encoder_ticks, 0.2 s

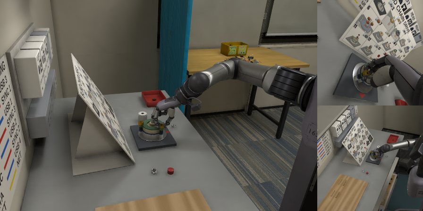R joints 110 109 71 131 -134 -74 67, 390 -406 72, 9 -7 -99, 78 -62 11, 9, tips 12 28 104, 21 51 105, 4 50 105, -9 35 47. Torso joints 657. Base. Camera 872 263 546, -51 -74 -43, -83 56 4
3298,3284,2854,3542,523,1205,2805,9,12,28,104,21,51,105,4,50,105,-9,35,47,657,0,0,2048

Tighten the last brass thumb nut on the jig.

3304,3119,2817,3503,505,933,3176,0,15,47,97,18,41,102,4,41,101,-9,36,47,657,0,0,2048
